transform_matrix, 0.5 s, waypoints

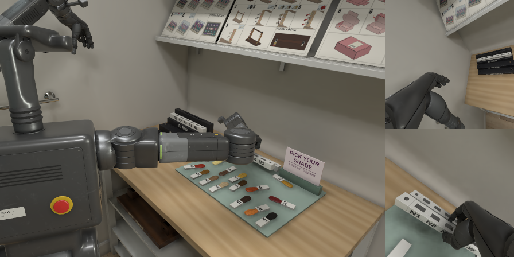R 318 -792 58, 5 -12 -99, 33 -94 13, 11, tips 15 28 124, 15 64 125, 7 44 64, -9 41 57, -21 41 52. L 511 -123 508, 7 -4 -100, -86 50 -8, 96, tips 15 12 123, 21 -106 124, 4 -106 125, -13 -107 122, -28 -104 102. Base. Camera -660 -179 650, 87 -30 -39, -31 -95 3
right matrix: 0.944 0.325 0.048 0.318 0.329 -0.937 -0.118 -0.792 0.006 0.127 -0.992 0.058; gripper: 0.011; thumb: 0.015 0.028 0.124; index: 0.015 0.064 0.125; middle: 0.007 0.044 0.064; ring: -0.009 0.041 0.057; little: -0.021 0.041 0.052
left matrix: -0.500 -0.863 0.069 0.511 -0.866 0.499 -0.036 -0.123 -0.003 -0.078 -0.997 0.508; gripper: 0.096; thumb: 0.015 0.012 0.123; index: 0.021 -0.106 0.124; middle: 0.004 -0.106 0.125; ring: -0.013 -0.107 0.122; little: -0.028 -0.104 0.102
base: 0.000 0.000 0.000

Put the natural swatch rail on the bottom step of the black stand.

right matrix: 0.944 0.326 0.048 0.326 0.330 -0.937 -0.118 -0.784 0.007 0.127 -0.992 0.088; gripper: 0.000; thumb: 0.016 0.041 0.121; index: 0.017 0.052 0.122; middle: 0.007 0.044 0.063; ring: -0.010 0.044 0.055; little: -0.021 0.041 0.051
left matrix: -0.488 -0.870 0.071 0.511 -0.873 0.486 -0.039 -0.123 -0.001 -0.081 -0.997 0.508
base: 0.000 0.000 0.001
